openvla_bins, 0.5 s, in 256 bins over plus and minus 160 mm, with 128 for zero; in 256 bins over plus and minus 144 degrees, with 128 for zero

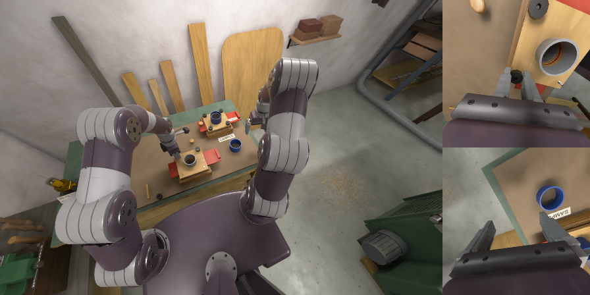R 188 -93 791, 0 53 85, -99 13 -8, 94. L -231 36 765, 0 54 84, 46 75 -48, 25. Base. Camera 1615, 0 -54 -84

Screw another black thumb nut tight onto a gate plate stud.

128 128 128 128 128 128 255 129 130 132 128 108 97 0 128 128 128
